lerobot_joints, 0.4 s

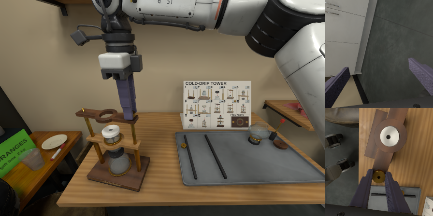R joints 131 15 -110 73 -51 96 -9, 479 -81 1186, 0 0 -100, 88 -48 0, 26. L joints -54 4 -25 46 104 -44 -83, -319 -28 602, -19 -84 -50, -20 54 -82, 128. Torso joints 386. Base. Head -24 30. Camera 153 -38 1381, 79 -36 -50, -41 -91 0
{"right_j1.pos": 130.6, "right_j2.pos": 15.4, "right_j3.pos": -109.8, "right_j4.pos": 72.7, "right_j5.pos": -50.8, "right_j6.pos": 95.8, "right_j7.pos": -8.9, "right_grip.pos": 21, "left_j1.pos": -54.3, "left_j2.pos": 4.4, "left_j3.pos": -24.6, "left_j4.pos": 46.1, "left_j5.pos": 103.5, "left_j6.pos": -43.7, "left_j7.pos": -83.1, "left_grip.pos": 100, "t1.pos": 386.2, "forward.pos": 0.0, "left.pos": 0.0, "turn_left.pos": 0.0, "pan.pos": -24.3, "tilt.pos": 29.8}

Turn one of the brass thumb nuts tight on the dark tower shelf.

{"right_j1.pos": 135.9, "right_j2.pos": 13.1, "right_j3.pos": -118.5, "right_j4.pos": 73.1, "right_j5.pos": -43.8, "right_j6.pos": 91.3, "right_j7.pos": 38.1, "right_grip.pos": 0, "left_j1.pos": -54.0, "left_j2.pos": 4.3, "left_j3.pos": -24.5, "left_j4.pos": 45.6, "left_j5.pos": 103.7, "left_j6.pos": -43.8, "left_j7.pos": -83.4, "left_grip.pos": 100, "t1.pos": 387.0, "forward.pos": 0.0, "left.pos": 0.0, "turn_left.pos": 0.0, "pan.pos": -24.2, "tilt.pos": 29.9}
